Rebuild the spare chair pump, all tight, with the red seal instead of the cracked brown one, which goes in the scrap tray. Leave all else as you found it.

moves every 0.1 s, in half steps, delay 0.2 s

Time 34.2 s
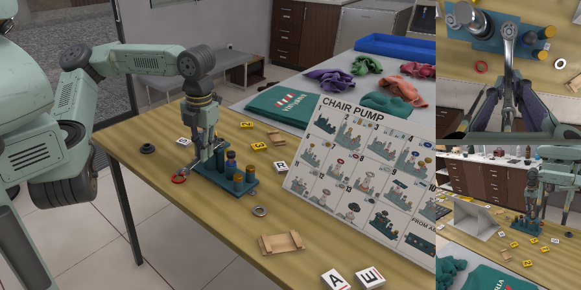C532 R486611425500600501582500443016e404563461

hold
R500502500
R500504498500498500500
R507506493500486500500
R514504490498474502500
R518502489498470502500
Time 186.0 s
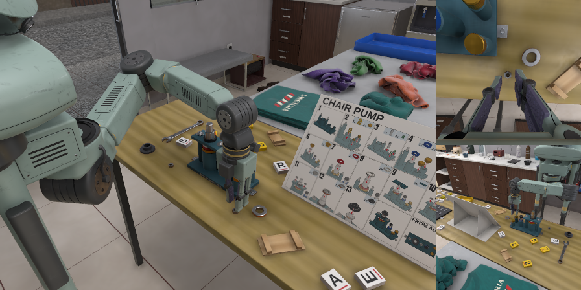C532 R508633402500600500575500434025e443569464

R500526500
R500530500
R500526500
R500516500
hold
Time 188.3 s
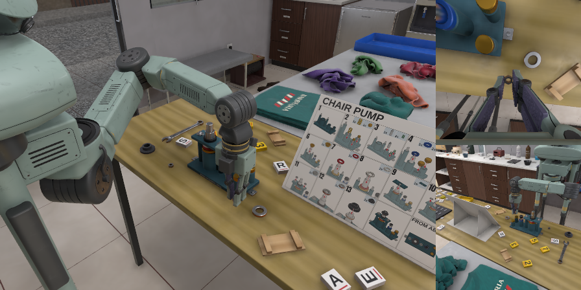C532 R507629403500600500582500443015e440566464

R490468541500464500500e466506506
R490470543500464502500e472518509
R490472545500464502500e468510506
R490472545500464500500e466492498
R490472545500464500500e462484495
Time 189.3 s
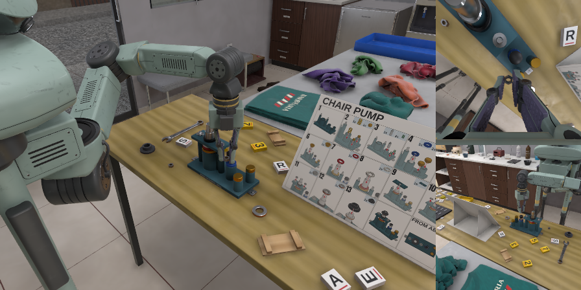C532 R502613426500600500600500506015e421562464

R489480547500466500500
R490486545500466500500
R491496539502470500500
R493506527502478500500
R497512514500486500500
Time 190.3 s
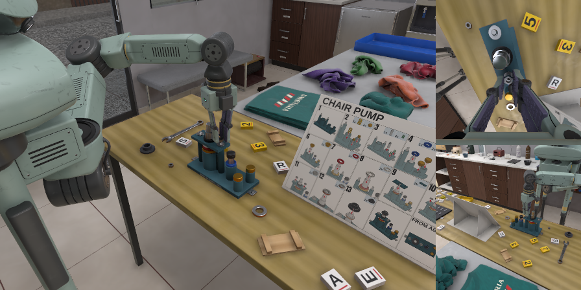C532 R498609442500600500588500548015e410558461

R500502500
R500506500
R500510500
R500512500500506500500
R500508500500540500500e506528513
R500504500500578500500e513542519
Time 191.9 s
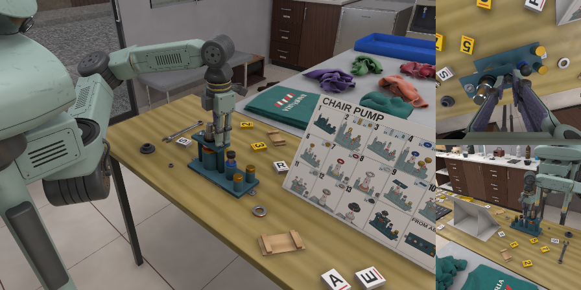C532 R498611442501600500540500409015e413569466

R498502502502600500500e500502500
R496502501500602500500e498496498
R498502500500602502500
R498502500502594502500e500496500
R498498500500562502500e499482494
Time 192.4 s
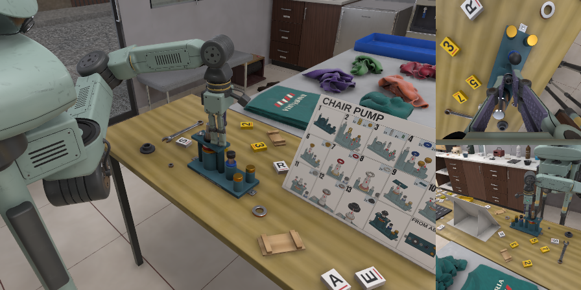C532 R498611442501600500452500412015e412569465

R498494502500524500500
hold
R498492500
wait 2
R500500500
hold
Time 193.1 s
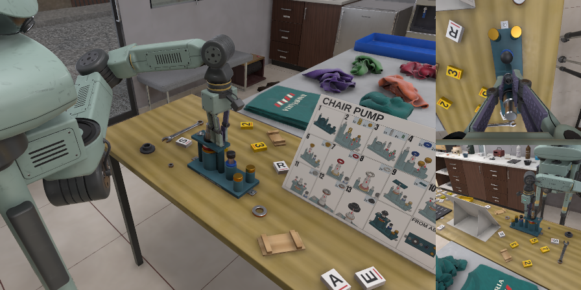C532 R498611442500600500423500436015e412568465

hold
hold
R498496500500454500506
R498494500500406500500
R500496500500386500500e490454480
R500500500500388500500e496480491
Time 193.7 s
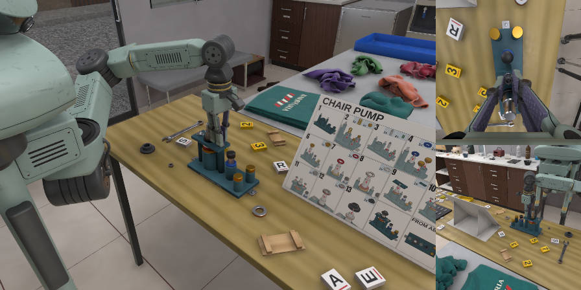C532 R498611442500600500432500427016e412566465

R500502502500386500500e500500500
R500502500500386500500e500500500
R500502500500386500500e502502500
R500500500500386500500e500500500
R500502500500388500500e500500500
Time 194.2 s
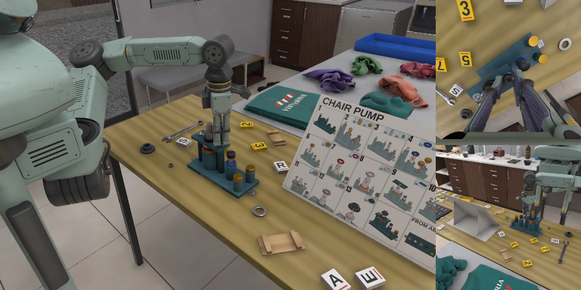C532 R498610442500600500529500404021e411561462

R500502500500388500500e502504502
R500502500500384500500e500500500
R500500500500386500500e502504502
R500500500500384500500e499492496
R500500500500386500500e498496498
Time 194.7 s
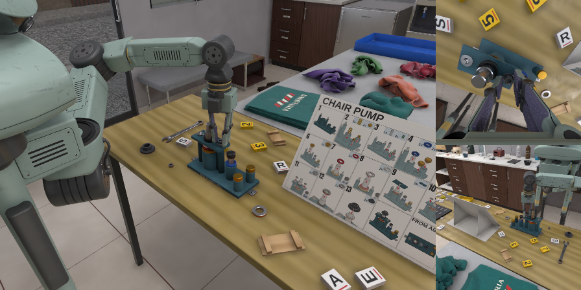C532 R498611442500600500597500475021e411561462

R500498500500386500500e497486493
R500500498498402500491
R500500500500478500500
R500500500500562500500
R500500500500606500500e512554525
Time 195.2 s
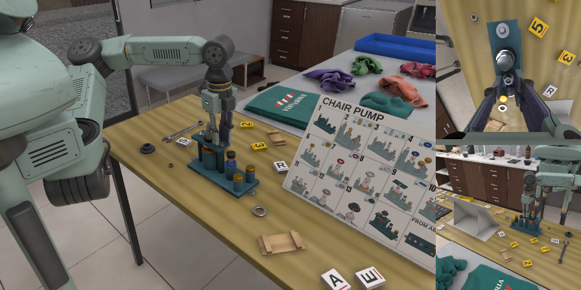C532 R498611442500600500573500569020e410558461

R500500500500614500500
R500500500500614500500
R500500500500614500500e506524509
R498500500500612500500e502506502
R498500500500612500500e496498499
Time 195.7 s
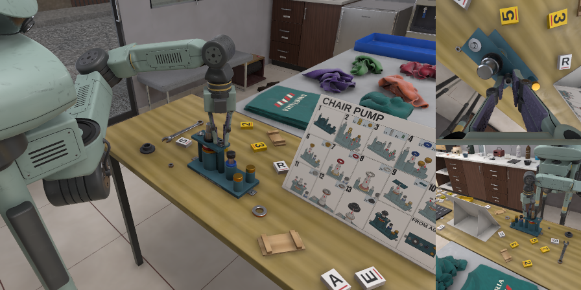C532 R498611442500600500600500494016e413568465

R498500500500614500500e500502500
R498500500500616500500e500502500
R498500500500616500500e498494498
R498500500500614500500e500496498
R498500500500616500500e500496498
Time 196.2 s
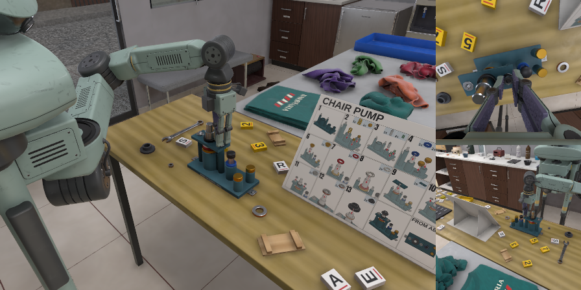C532 R499611442500600500546500411016e413570466

R498500500500614500500e504504501
R498500500500614500500e502502500
R498500500500598500510e500500500
R498500500500522500506
R500500500500436500500
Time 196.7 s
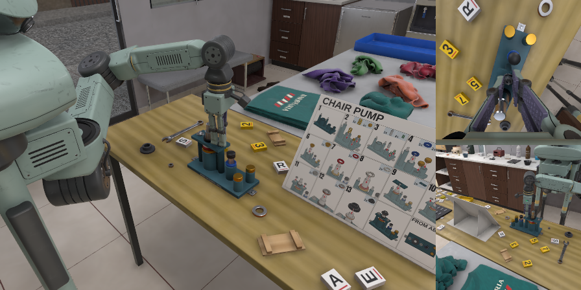C532 R498611442500600500446500416015e413570466

R500500500500394500500
R500498500500388500500
R500500500500386500500e494476489
R500500502500386500500e502502500
R500500500500384500500e502502500
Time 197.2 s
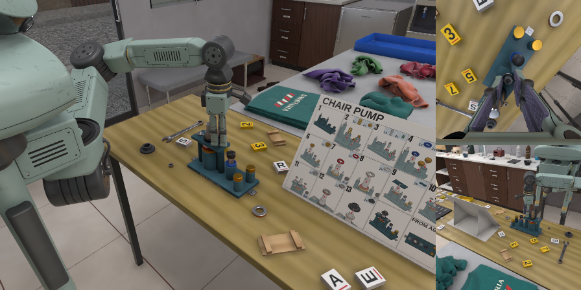C532 R498611442500600500487500401022e411561462

R500500500500388500500e504502501
R500500500500388500500e500500500
R502500500498386500500e500502502
R500500500500386500500e502504502
R500500500500384500500e500500500
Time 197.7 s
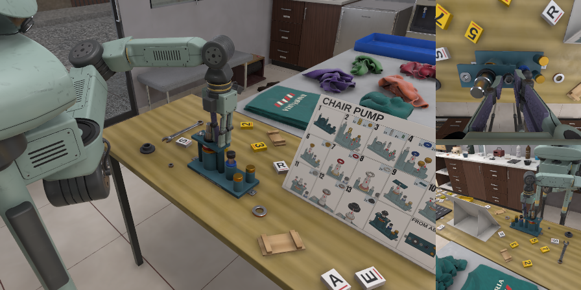C532 R498611442500600500579500439022e411561462

R500500500500386500500e500502500
R500500500500386500500e499490496
R500500500500386500500e500496498
R500500500500402500491e498494498
R500500500500480500500
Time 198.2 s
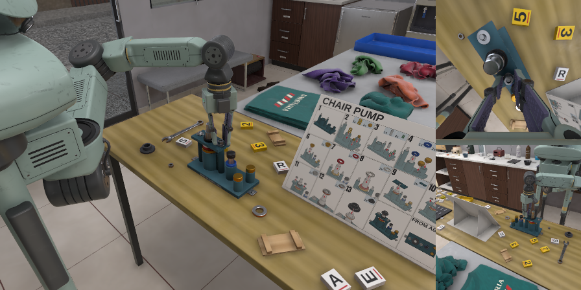C532 R498611442500600500593500538022e411560462

R500500500500562500500
R500500500500604500500
R500500500500616500500e516556521
R500500500500616500500e508526510
R500500500500616500496
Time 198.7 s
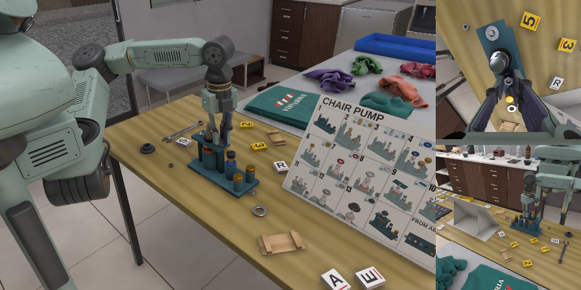C532 R498611442500600500593500536016e412565464

R500500500500614500500e500500500
R500500500500616500500e500500500
R500500500500612500500e496492497
R500500500500612500500e500500500
R500500500500616500500e500500500
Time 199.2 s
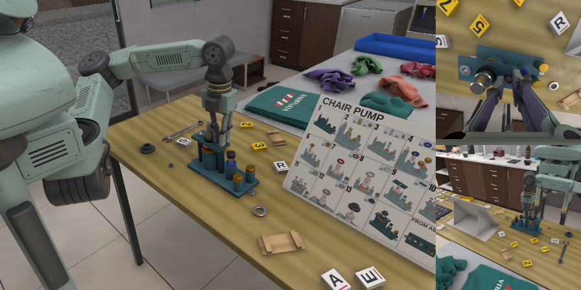C532 R498611442500600500577500436015e413569466

R500500500500616500500e502508502
R498500500500614500500e500502500
R498500500500612500500e498494498
R498500500500614500500e500498500
R498500500500606500500e502506502
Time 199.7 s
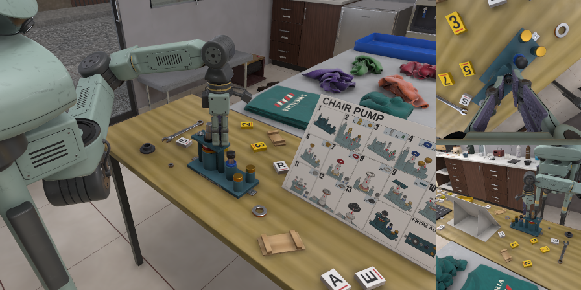C532 R499611442500600500485500401015e413570466

R498500500500570500500
hold
hold
hold
R498500500500454500510e492470488
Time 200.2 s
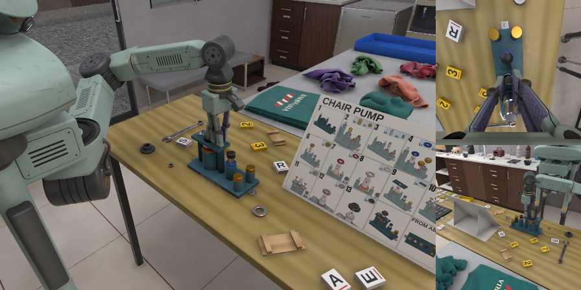C532 R499611442500600500424500435015e413570466

R498500500500408502506
R498498500500386500500
R500498500500384500500e494470487
R500500500500386500500e497486493
R502500500500386500500e502504502
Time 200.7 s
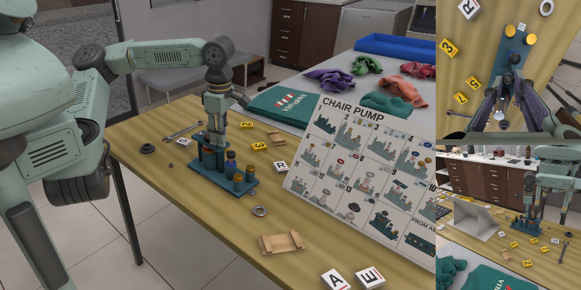C532 R498611442500600500457500410021e411562463

R500500500500384500500e500500500
R500500500500384500500e500502502
R500500500500384500500e497490495
R500500500500386500500e498496498
R500500500500388500500e500502500
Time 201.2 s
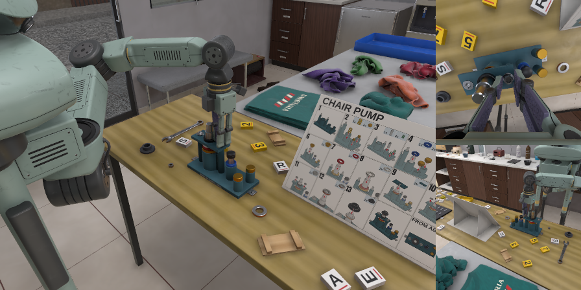C532 R498611442500600500564500424021e411561462

R500500500500384500500e500500500
R500500500500384500500e500504502
R500500500500386500500e500500500
R500500500500384500500e498502502
R500500500500402500491
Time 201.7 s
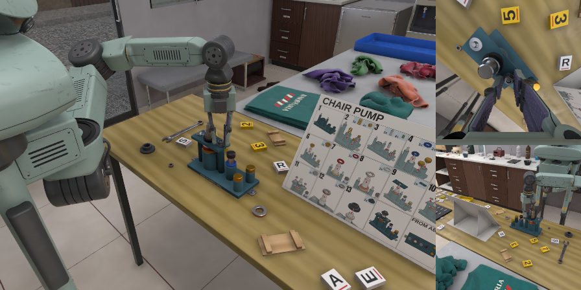C532 R498611442500600500599500517021e411560462

R500500500500478500500
R500500500500562500500e509534516
R500502500500606500500
R500502500500614500500
R500502500500616500500e510534512
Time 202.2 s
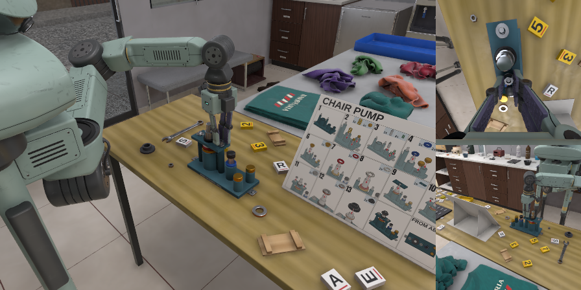C532 R498611442500600500584500554016e411562463

R500502500500616500500e505518505
R500502500500614500500e498496498
R500502500500614500500e500504502
R500502500500614500500e498498500
R500502500500616500500e500500500
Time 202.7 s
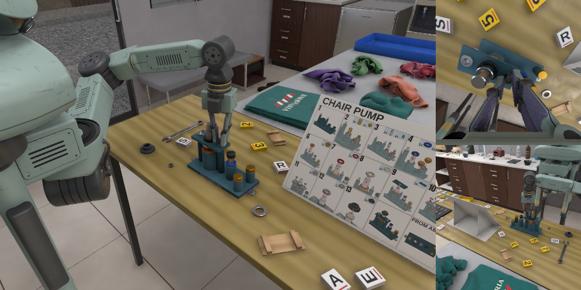C532 R498611442500600500589500455015e413569465

R500502498500616500500e498496498
R500502498500614500500e502506502
R498502498500612500500e500502500
R498502500500614500500e502508502
R498502500500614502500e500500500
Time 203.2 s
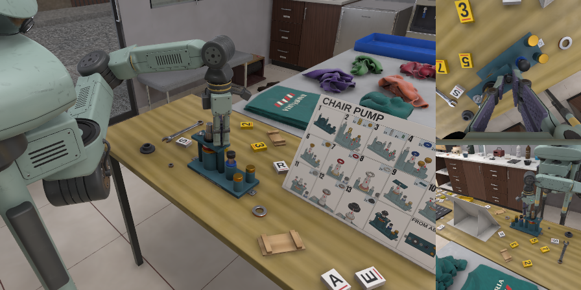C532 R498611442500600500506500400015e413569466

R498502500500600502510e498492498
R498502500500522500506
R498500500500440500500
R500498500500394500500
R500498498500384500500e491462484
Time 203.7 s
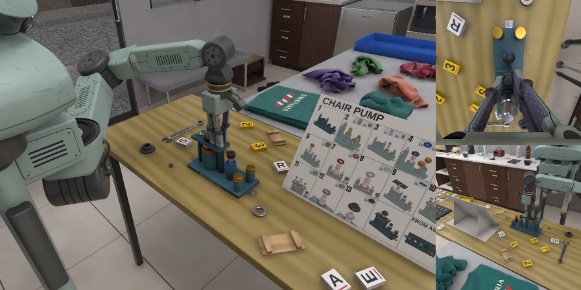C532 R498611442500600500434500425022e412568465

R500500500498384500500e494478491
R500500500498388500500e500500500
R500500500500388500500e500502500
R500500500500386500500e502502500
R500500500500386500500e502504502
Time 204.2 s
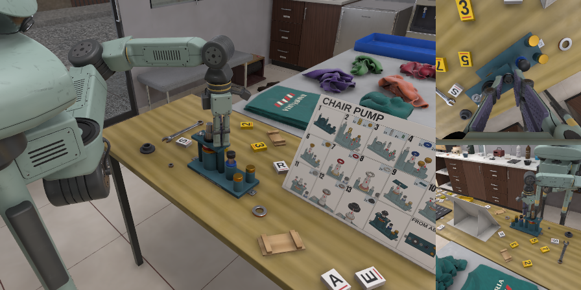C532 R498611442500600500518500402021e411561462

R502500500500384500500e500498500
R500500500500384500500e502504500
R500500500500386500500e500500500
R500500500500388500500e500502502
R500500500500384500500e499490496
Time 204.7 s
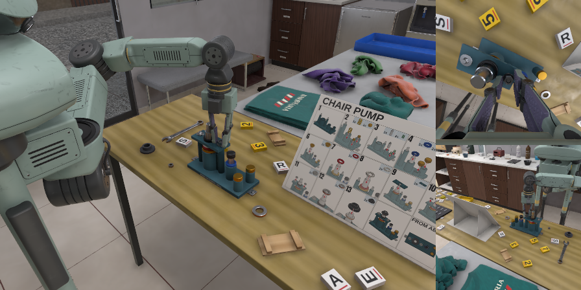C532 R498611442500600500597500477021e411561462

R500500500500386500500e498496498
R500500500500400500491
R500500500498478500500
R500500500500562500500e507534516
R500500500500604500500
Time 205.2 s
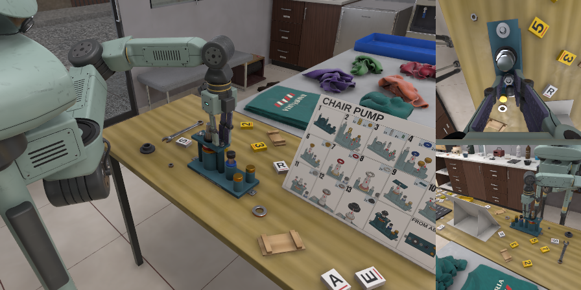C532 R498611442500600500573500569021e410559461

R502500500500616500500
R502500500500616500500e510530512
R500500500500616500500e505518507
R500500500500612500500e500504502
R500500500500614500500e500504502
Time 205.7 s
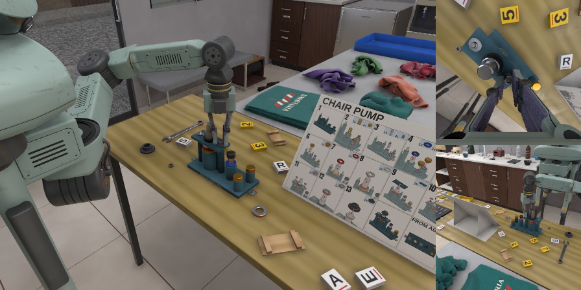C532 R498611442500600500600500494015e413569465

R500500498500616500500e496494497
R500500498500614500500e500506502
R500500498500614500500e498500500
R500500498500614500500e498498500
R498500498500614500500e496494497
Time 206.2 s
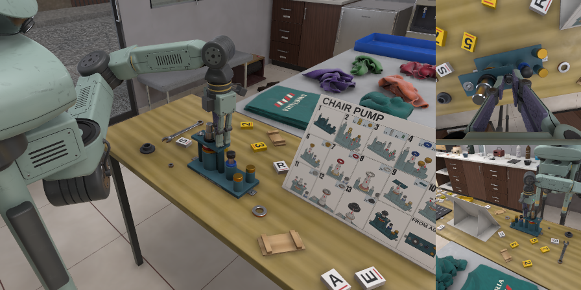C532 R498611442500600500546500411015e413570466

R498500498500614500500e500504502
R498500498500614502500e500498500
R498500498500606502500
R498500500500570502500
R498500500498528500500
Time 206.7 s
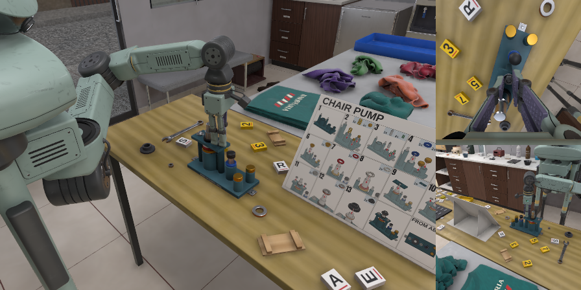C532 R499611442500600501447501415015e413569466

hold
hold
R496500499500452502506
R496500499500406502500
R496500499500384502500
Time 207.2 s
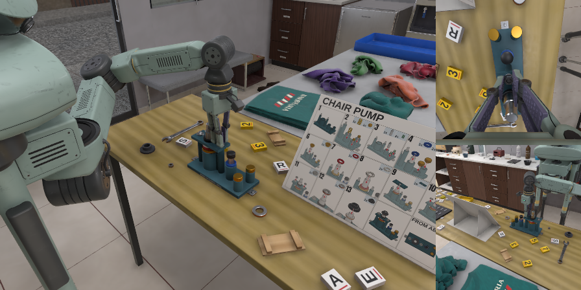C532 R499611442501600500423501436015e414572466

R500500500500382500500
R502500500500384500500e492472488
R500500500500386500500e497490495
R500500500500386500500e498498500
R500498500500386500500e496492497
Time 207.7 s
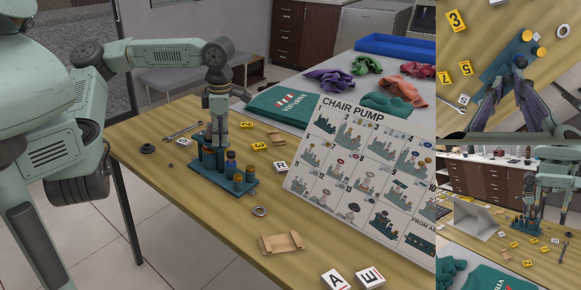C532 R498611442500600500508500400021e411562462

R500500500500386500500e498496498
R500500500500388500500e500504502
R500500500500384500500e498500500
R500500500500384500500e500502502
R500500500500386500500e500500500
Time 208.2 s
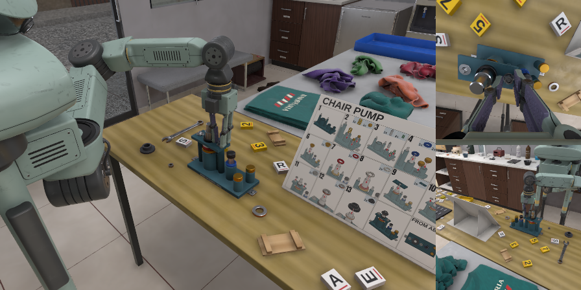C532 R498611442500600500590500455021e411561462

R500500500500386500500e500500500
R500500500500384500500e496482491
R500500500500400500491e496482491
R500500500500478500500
R500500500500562500500e508542520
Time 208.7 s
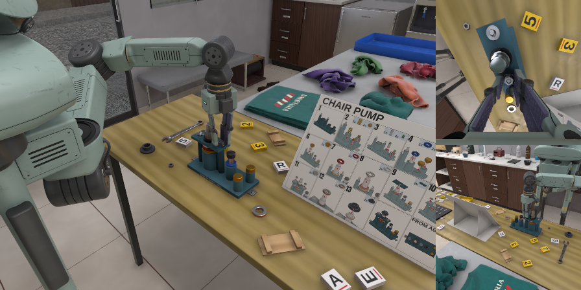C532 R498611442500600500589500546021e410559461

R500500500500606500500
R500500500500612500500
R500500500500616500500e510532512
R500500498500616500500e505518507
R500500498500614500500e502506502
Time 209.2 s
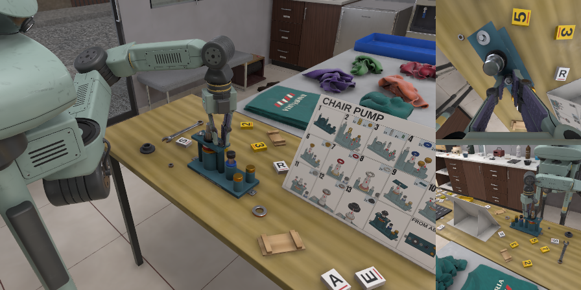C532 R498611442500600500596500527015e412567465

R500500498500616500500e498504502
R500500498498616500500e496494497
R498500498498614500500e500502500
R498500498500616500500e498498500
R498500498500614500500e504508503
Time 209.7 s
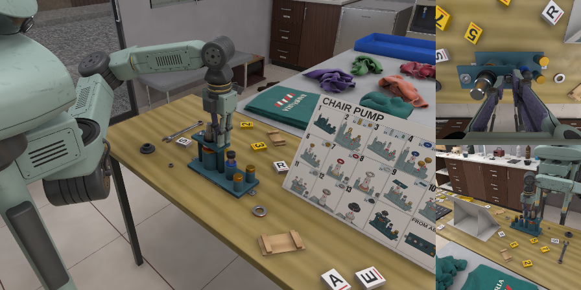C532 R498611442500600500564500423015e413569466

R498500498500612500500e498500500
R498500498500614502500e500498500
R498500498500614502500e500494498
R498500498500598500506
R498500500500522500500
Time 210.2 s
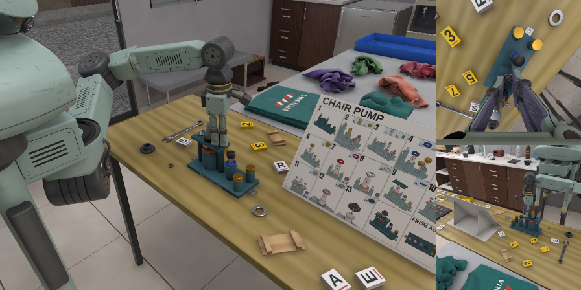C532 R499611442501600500465500407015e413570466

R498500500500436502500
R500500500500394502500
R500500500500388500500
R500500500500386498500e490472488
R500500500498384498500e493488495
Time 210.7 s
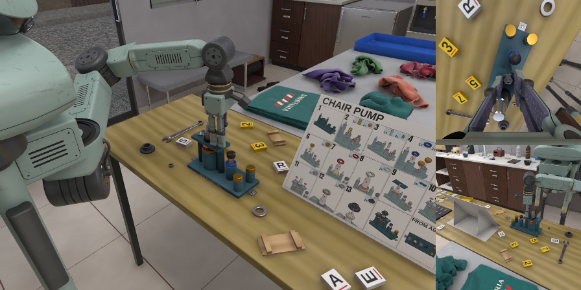C532 R498611442500600500467500406021e412565464

R500500500498386500500e498500500
R500500500500388500500e502506502
R500500500500384500500e500500500
R500500500500384500500e500496498
R500500500500388500500e499492496
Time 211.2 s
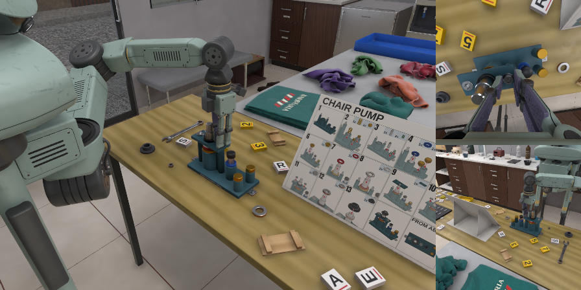C532 R498611442500600500564500423021e411562462

R500500500500386500500e502502500
R500500500500388500500e500500500
R500500500498388500500e502500500
R500500500498386500500e498482491
R500500500500400500491e498482491
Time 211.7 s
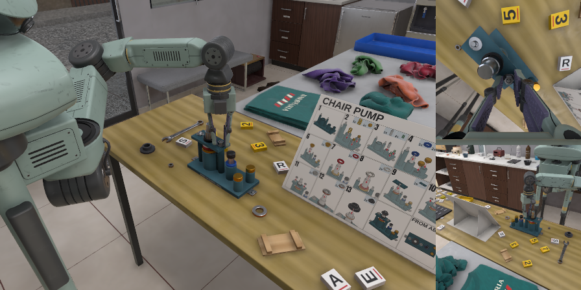C532 R498611442500600500598500517021e411561462

R500500500500480500500
R500500500500562500500e511540518
R500500500500604500500
R500500500500614500500
R500500500500616500500e510532512
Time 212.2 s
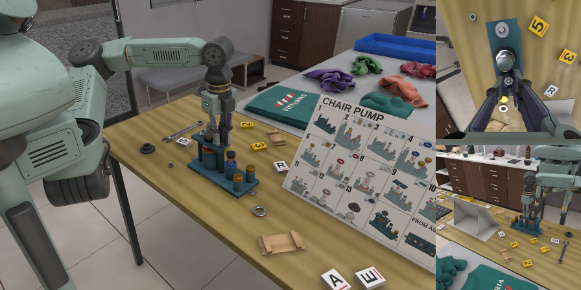C532 R498611442500600500584500554015e411562463

R500500500500614500500e505518507
R500500500500616500500e502506502
R500500500500616500500e502506502
R500500500500614500500e500500500
R498500500500614500500e500502500
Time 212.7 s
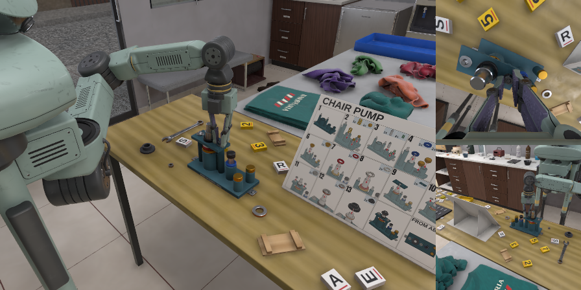C532 R498611442500600500589500454015e413569466

R498500500500612500500e496494497
R498500498500612500500e500504502
R498500498500614500500e498498500
R498502500500616500500e498500500
R498502500500616500500e498496498
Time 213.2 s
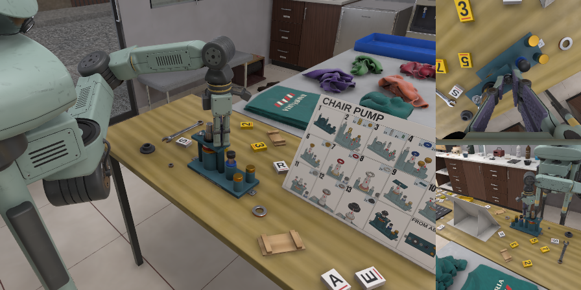C532 R499611442500600500507500400015e413570466

R498502500500608502500
R498500500500566502500
R498500500500526500500
hold
hold
